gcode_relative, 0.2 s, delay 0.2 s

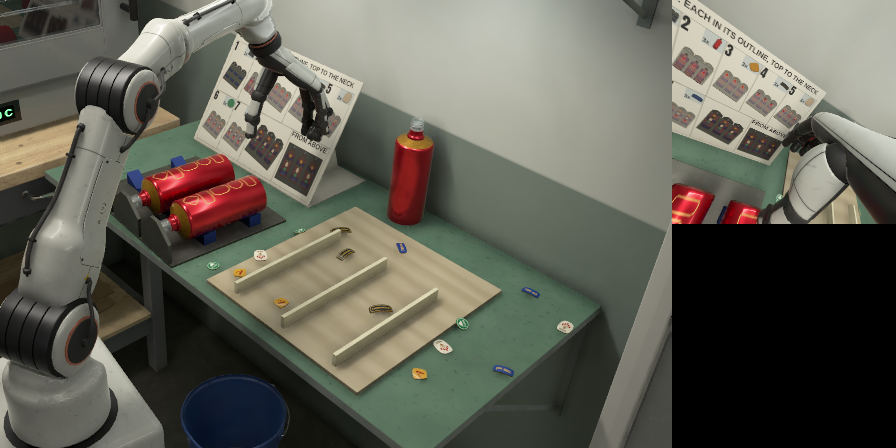R 680 326 192, -18 -5 -98, 98 -10 -18, 116, tips 21 -2 177, 30 134 178, 6 135 178, -18 135 173, -40 137 151. Base. Camera -172 -921 949, 53 65 -55, 80 -60 7

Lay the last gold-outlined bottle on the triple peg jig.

G91 G1 X17.4 Y-21.7 Z4.5 A3.2 B-5.3 C-14.1 S115.1
